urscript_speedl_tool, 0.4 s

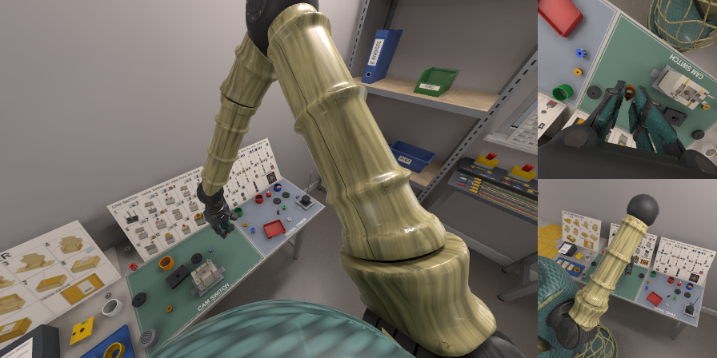R -192 657 418, 1 100 0, -57 1 -82, 17. Base. Camera 838, 0 66 75, 100 0 0

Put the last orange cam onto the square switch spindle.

speedl(in_tool([-0.011, 0.244, -0.023, -0.01, -0.01, 0.41]), a=5)
rq_move(235)
set_base([0.000, 0.000, 0.000])
